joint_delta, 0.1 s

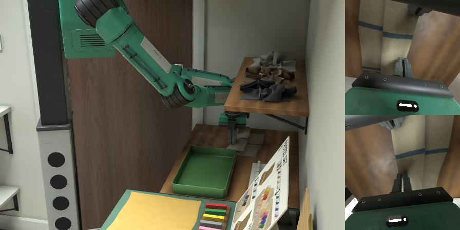R joints 39 -1 -59 51 33 -76 -25, 598 11 825, 0 0 -100, 93 -36 0, 6. L joints 31 -3 -20 51 8 -81 -94, 646 121 826, 1 -1 -100, -93 36 -1, 4. Torso joints 882. Base. Camera 113 -1744 1629, 12 93 -35, 99 -13 -1

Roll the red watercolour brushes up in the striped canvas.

R501499500496501502498497 L500500498501497501502497
